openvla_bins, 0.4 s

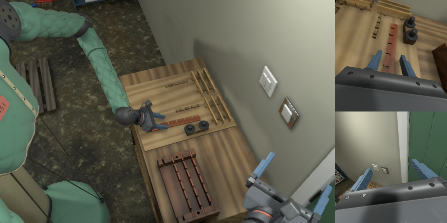R 261 128 638, 63 -55 54, 77 47 -42, 110. L -17 50 1490, 80 16 58, 26 78 -56, 50. Camera 1285, 0 -58 -81

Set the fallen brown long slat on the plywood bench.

128 128 128 128 128 128 255 128 136 138 128 125 128 117
